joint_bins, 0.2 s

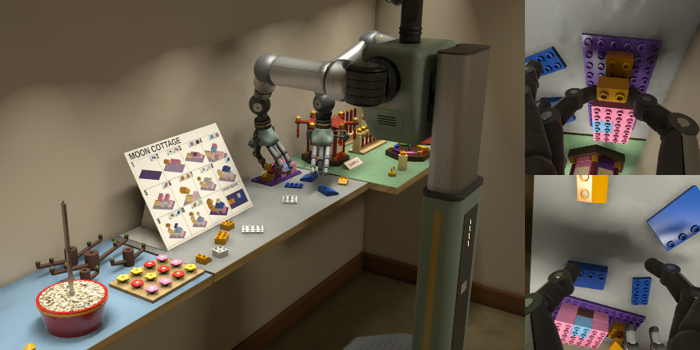R joints 95 35 -113 120 -70 -7 58, 421 -152 847, 0 0 -100, -43 90 0, 70, tips 0 -45 145, 23 103 129, 0 43 147, -23 102 129. L joints 92 -4 -117 58 -60 23 -24, 592 -69 843, -6 -17 -98, 100 -4 -6, 24, tips 0 22 144, 23 -78 145, 0 -20 146, -23 -78 145. Torso joints 729. Base. Camera -749 1889 1603, 54 -78 -32, -82 -57 0

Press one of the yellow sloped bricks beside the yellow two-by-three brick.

128 128 128 128 128 128 128 141 128 128 128 128 128 128 128 128 128 128 128 128 126 124 126 120 129 131 126 19 128 128 128 128 128 128 128 128 128 128 128 128 128 128 128 128
